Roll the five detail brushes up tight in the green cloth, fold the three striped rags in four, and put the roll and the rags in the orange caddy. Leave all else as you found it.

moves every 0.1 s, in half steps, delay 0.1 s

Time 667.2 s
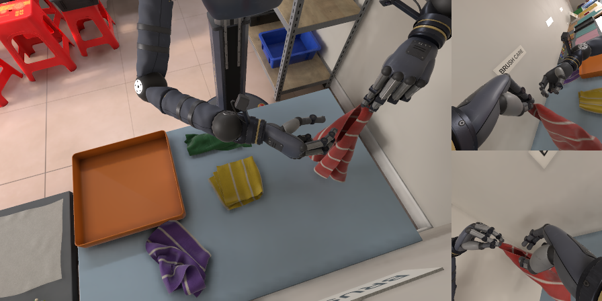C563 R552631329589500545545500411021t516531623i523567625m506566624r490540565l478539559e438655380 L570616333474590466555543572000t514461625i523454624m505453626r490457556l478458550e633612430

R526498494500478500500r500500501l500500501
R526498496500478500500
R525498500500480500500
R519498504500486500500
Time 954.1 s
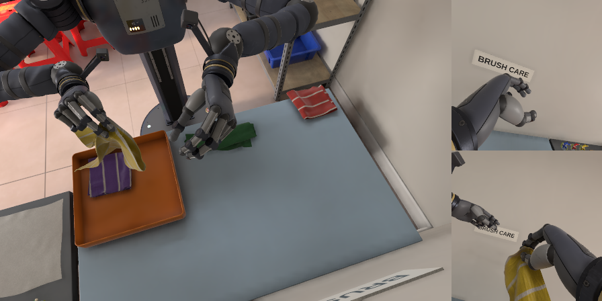C563 R435617320567537436502413451000t515540623i524553625m506553624r490543556l478542551e321632362 L478602304437535431442538572040t515481624i524426625m507426625r490460566l478461559e544622411

R507496489522500476500e512502491 L521506525
R507498489524500477500 L526506531
R507498489524500477500 L527508533
R507498489524498475500 L525508533
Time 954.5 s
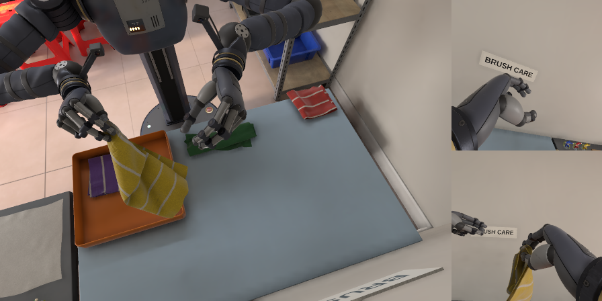C563 R436617317573536442488423437000t515540623i524553624m506553624r490543556l478542551e324633360 L483603310437534430442538572040t515481624i524426625m507426625r490460566l478461559e548623417

R507498489524498475500 L523508532502500500500
R505498489524500475500 L524510530e522496540
R507498489526498477500 L520516529503500503500
R507498489526496477500e507500496 L512520529507502506500
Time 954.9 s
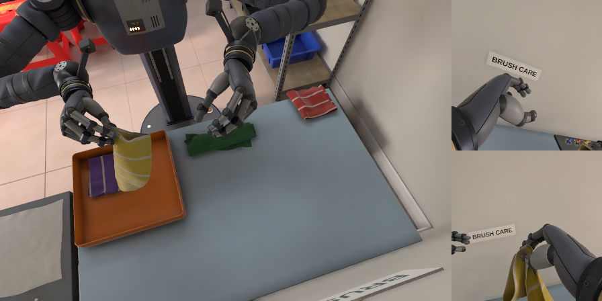C563 R438616315580531449476440424000t515540623i524553624m506553624r490543556l478542551e327635359 L488605316437535431441537572040t515481624i524426625m507426625r490460566l478461559e553624425

R507498489527496480500 L504528528510502509500
R505498489527496480500 L497536524514502511500
R505498489527494480500 L491540522516502512500
R507498489529494482500 L491542522516502512500
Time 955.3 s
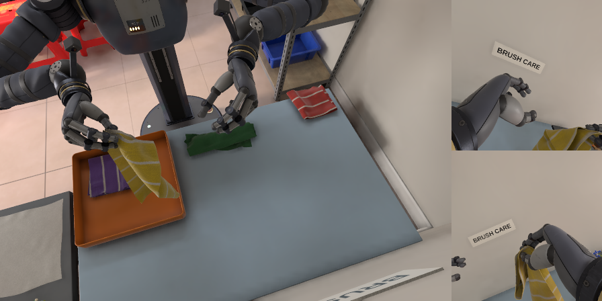C563 R440616313587527458470461413000t515540623i524553624m506553624r490543556l478542551e329636358 L488612322433536434440526575040t515481624i524426625m507426625r490460566l478461559e555625431

R506498491529494482500 L488544524518502512500
R506498491527494482500 L488542524517502514500
R504500491525494481500e500496500 L489540522516502512500
R504500493522494485500 L490536518514502511500
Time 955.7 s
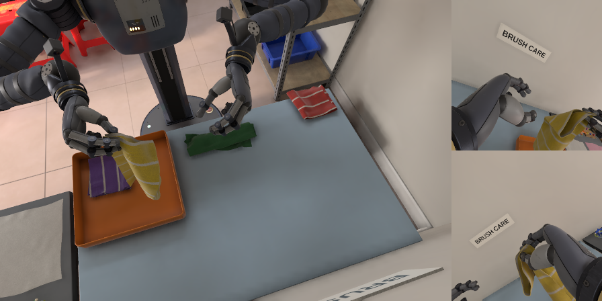C563 R441615311592522468471484406000t515540623i524553624m506553624r490543556l478542551e330636357 L486621328429537440439511579040t515481624i524426625m507426625r490460566l478461559e556628434

R503498495519496488500 L493528515512502509500
R503498497514498491500 L493520511509502506500
R503498497507498496500 L496512507
R500500498502500499500 L499506504502500500500
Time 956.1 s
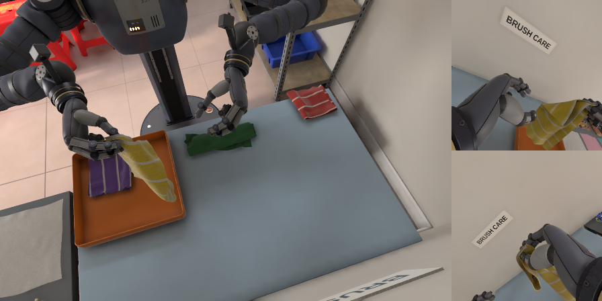C563 R442615310595518473473499404000t515540623i524553624m506553624r490543556l478542551e330636357 L484627331426537444440501580040t515481624i524426625m507426625r490460566l478461559e557629435

R500500500502500499500 L500502500502500500500
L500500500
hold
hold
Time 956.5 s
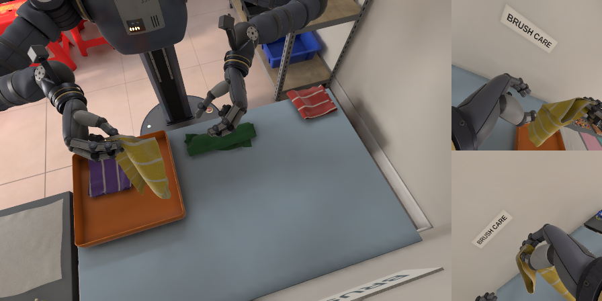C563 R442615310595518473473501404000t515540623i524553624m506553624r490543556l478542551e330636357 L484628331426537444440500580040t515481624i524426625m507426625r490460566l478461559e557629436

hold
hold
hold
hold
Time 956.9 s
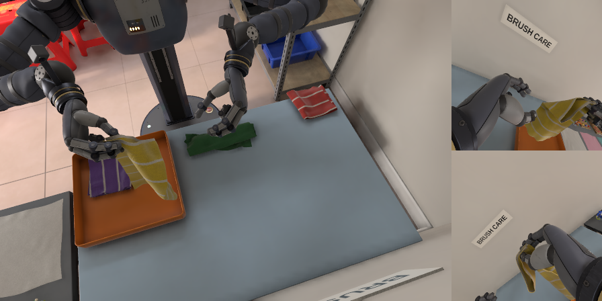C563 R442615310595518473473501404000t515540623i524553624m506553624r490543556l478542551e330636357 L484628331426537444440500580040t515481624i524426625m507426625r490460566l478461559e557629436

hold
hold
hold
hold
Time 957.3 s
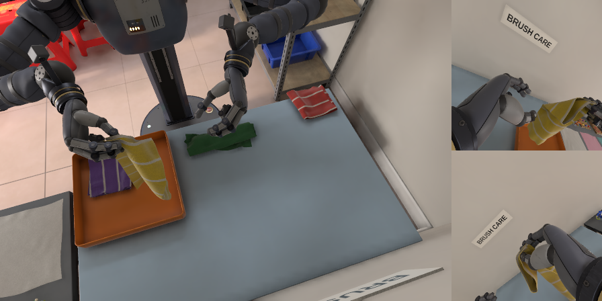C563 R442615310595518473473500404000t515540623i524553624m506553624r490543556l478542551e330636357 L484627331426537444440500580040t515481624i524426625m507426625r490460566l478461559e557629436

hold
hold
hold
hold
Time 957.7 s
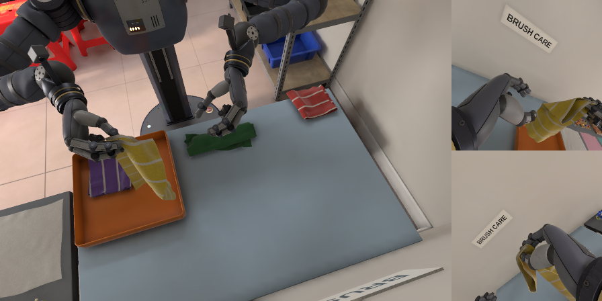C563 R442615310595518473473500404000t515540623i524553624m506553624r490543556l478542551e330636357 L484627331426537444440500580040t515481624i524426625m507426625r490460566l478461559e557629436

hold
hold
hold
hold
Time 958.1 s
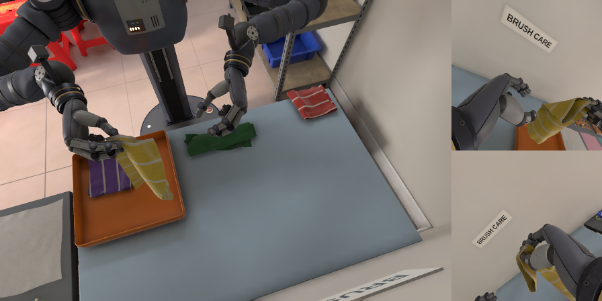C563 R442615310595518473473500404000t515540623i524553624m506553624r490543556l478542551e330636357 L484628331426537444440500580040t515481624i524426625m507426625r490460566l478461559e557629436

hold
hold
hold
hold
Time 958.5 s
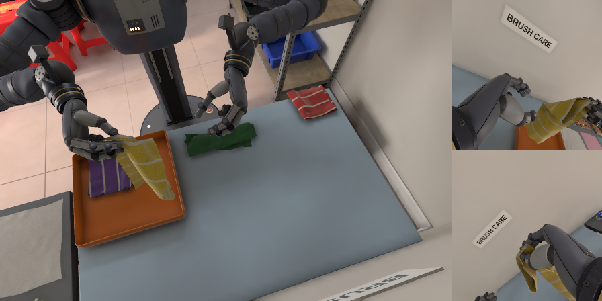C563 R442615310595518473473500404000t515540623i524553624m506553624r490543556l478542551e330636357 L484628331426537444440500580040t515481624i524426625m507426625r490460566l478461559e557629436

hold
hold
hold
hold
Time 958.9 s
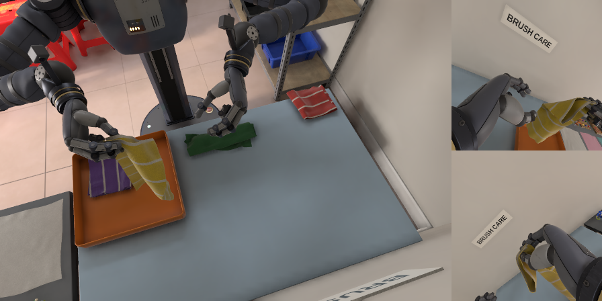C563 R442615310595518473473500404000t515540623i524553624m506553624r490543556l478542551e330636357 L484628331426537444440500580040t515481624i524426625m507426625r490460566l478461559e557629436

hold
hold
hold
L498500500500498500500t500501500i500499500m500499500
R500500498500502500500 L496500499498496500500e499498496
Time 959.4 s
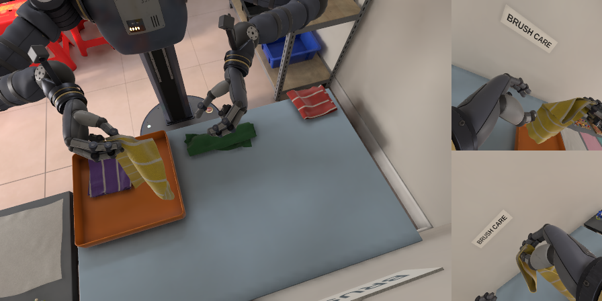C563 R442615310595518473473500404000t515540623i524553624m506553624r490543556l478542551e330636357 L484628331426537444440500580040t515481624i524426625m507426625r490460566l478461559e557629436

R501500496500504500500 L493500496496494501500
R501500494500506500500 L491500496496492501500
R503500495500506500500 L487502493496490501500
R504500493500508500500 L483500492494486501500
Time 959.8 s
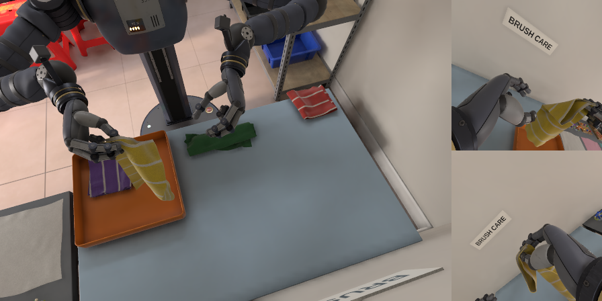C563 R443615309594518471470500404000t515540623i524553624m506553624r490543556l478542551e331636356 L483627330429536440436502577042t515482624i524425625m507425625r490460566l478461559e556630434

R504500491500510500500 L482500490492484500500
R505498489498512500500 L480500489492482500500
R505498489500512500500 L478500489490480500500
R505500487500512500500 L476500488490478500500
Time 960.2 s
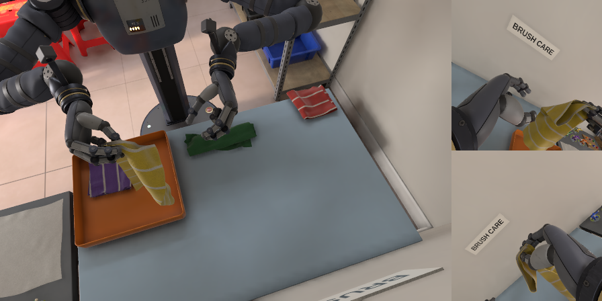C563 R443615307592518464464500407000t515540623i524553624m506553624r490543556l478542551e335637355 L479627328436532430428506569042t515482624i524425625m507425625r490460566l478461559e552635427

R505500487500512500500 L475502486489478502500e469520450
R505500489500512500500 L475502486489480502500
R507498489500512500500 L475502486490480500500
R507498487500514500500 L473506485490480500500
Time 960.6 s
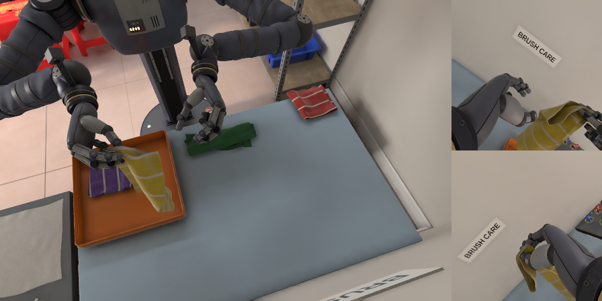C563 R444615304588518456456500410000t515540623i524553624m506553624r490543556l478542551e340638352 L475627324448526419418510556042t515482624i524425625m507425625r490460566l478461559e545639416

R505500487500514500500 L471508483491480502500
R505500489500512500500e518496492 L471508483491480502500
R504500491500510500500e520494492 L471508483492482500500
R504500493500508500500e518498494 L475510486492486500500e454526469
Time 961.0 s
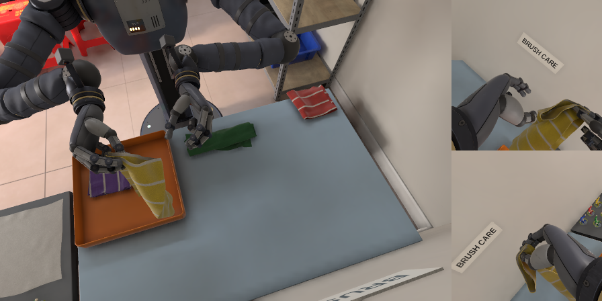C563 R445615301584518448447500415000t515540623i524553624m506553624r490543556l478542551e345637350 L469629320460519410410513542042t515482624i524425625m507425625r490460566l478461559e535644406

R504500493500506500500e513500495 L478510489494488501500e458530478
R503498495500506500500e511498496 L483506492496490499500e465528484
R503500497 L487504495498494500500e474524490
R502500499500502500500 L493502496498496500500e481520496
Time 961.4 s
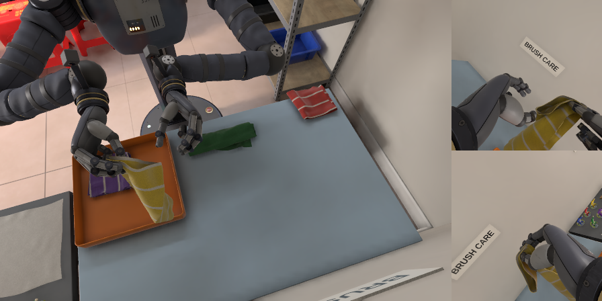C563 R446615299581518444443500418000t515540623i524553624m506553624r490543556l478542551e348637349 L465630318469515406407515533042t515482624i524425625m507425625r490460566l478461559e526650400

L497500497e486518499
L498500500e491516502
hold
hold
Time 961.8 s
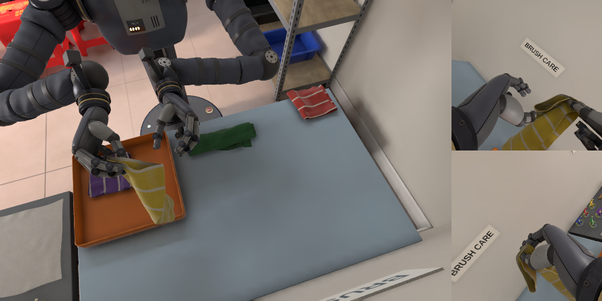C563 R446615299580518443442500419000t515540623i524553624m506553624r490543556l478542551e349637349 L464631317471515405406515531042t515482624i524425625m507425625r490460566l478461559e523654400

hold
hold
hold
hold
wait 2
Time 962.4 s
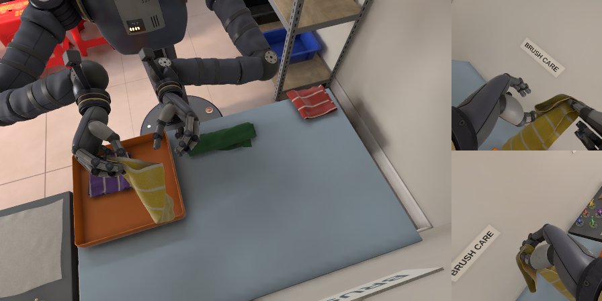C563 R446615299580518443442500419000t515540623i524553624m506553624r490543556l478542551e349637349 L464631317471515405406515531042t515482624i524425625m507425625r490460566l478461559e523654400

hold
L499500498
L497500493
L495502487
L494504480
L494504474500500502500
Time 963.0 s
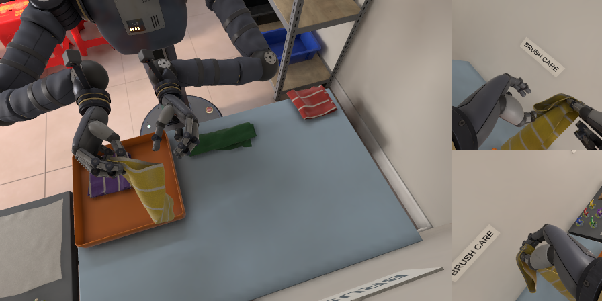C563 R446615299580518443442500419000t515540623i524553624m506553624r490543556l478542551e349637349 L463631315471515405406515531042t515482624i524425625m507425625r490460566l478461559e522654399

L492504472
L490504471
L490504471
L492504472e485492486
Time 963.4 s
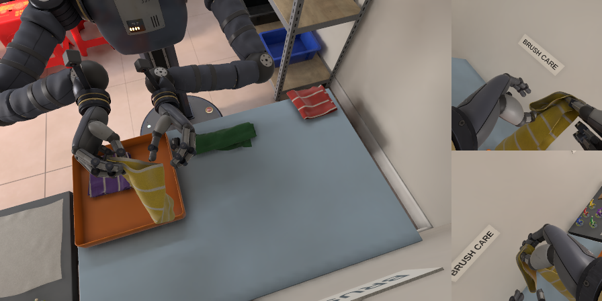C563 R446615299580518443442500419000t515540623i524553624m506553624r490543556l478542551e349637349 L461632309471514405406515531042t515482624i524425625m507425625r490460566l478461559e518655397

L492504473e486492489
L494504480500498500500e488496491
L497504487
L498502491
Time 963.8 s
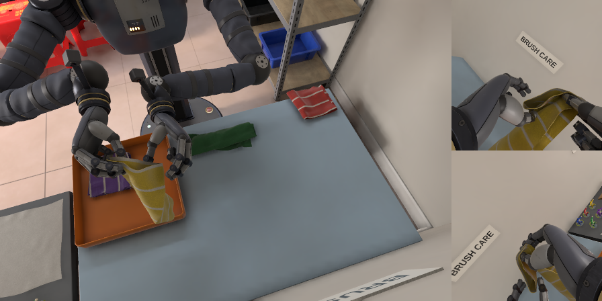C563 R446615299580518443442500419000t515540623i524553624m506553624r490543556l478542551e349637349 L460633304471514405406515531042t515482624i524425625m507425625r490460566l478461559e515653395

hold
hold
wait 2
Lt500496500i500504500m500504500
Lt500495500i500505500m500505500
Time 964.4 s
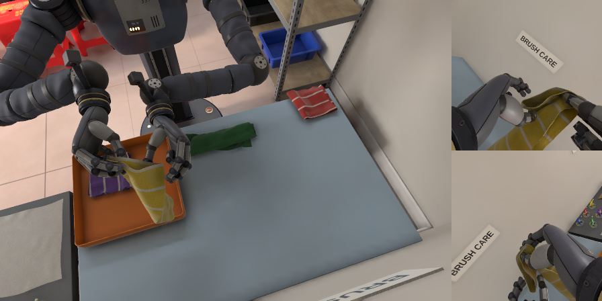C563 R446615299580518443442500419000t515540623i524553624m506553624r490543556l478542551e349637349 L459633302472514405406515530042t515482624i524425625m507425625r490460566l478461559e515653394

Lt500495500i500505500m500505500
Lt500496500i500505500m500505500
Lt500496500i500505500m500505500
Lt500496500i500505500m500505500
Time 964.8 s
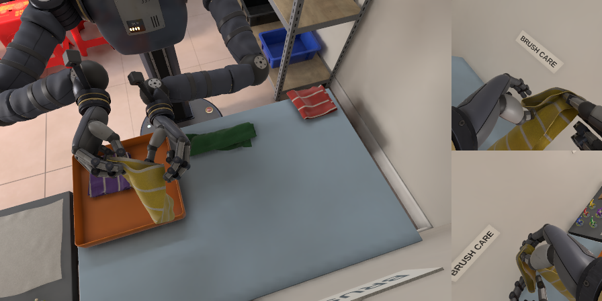C563 R446615299580518443442500419000t515540623i524553624m506553624r490543556l478542551e349637349 L459633302472514405406515530031t515477624i524430625m507430625r490460566l478461559e515653394

Lt500496500i500505500m500505500
Lt500496500i500505500m500505500
Lt500496500i500505500m500505500
Lt500496500i500505500m500505500
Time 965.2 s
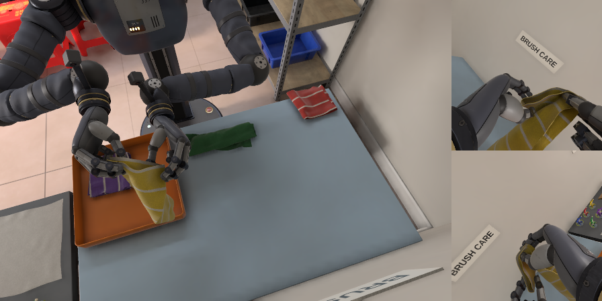C563 R446615299580518443442500419000t515540623i524553624m506553624r490543556l478542551e349637349 L459633302472514405406515530020t515472624i524437626m507437625r490460566l478461559e515653394

Lt500496500i500505500m500505500
Lt500495500i500506500m500505500
Lt500495500i500506500m500505500
Lt500495500i500506500m500505500
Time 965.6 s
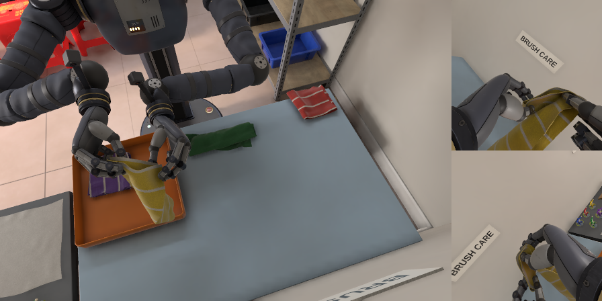C563 R446615299580518443442500419000t515540623i524553624m506553624r490543556l478542551e349637349 L459633302472514405406515530009t515467624i524443626m507443625r490460566l478461559e515653394

Lt500495500i500506500m500506500
Lt500495500i500506499m500506500
Lt500494500i500506499m500506500
hold
